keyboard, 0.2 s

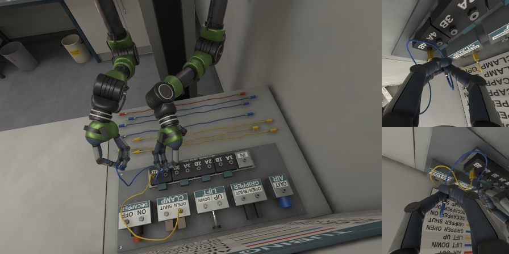R -258 542 172, 27 71 -65, 76 26 60, 0, tips 0 -5 142, 12 -4 143, -12 12 147. L -119 589 174, -24 72 -65, 78 -26 -57, 0, tips 0 5 142, 12 3 142, -12 -12 147. Base. Camera 707, -4 87 48, 100 5 0

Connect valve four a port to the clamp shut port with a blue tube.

R> middle 0 -1 0 L> thumb 0 8 7 index 0 -6 4 middle 0 -7 5
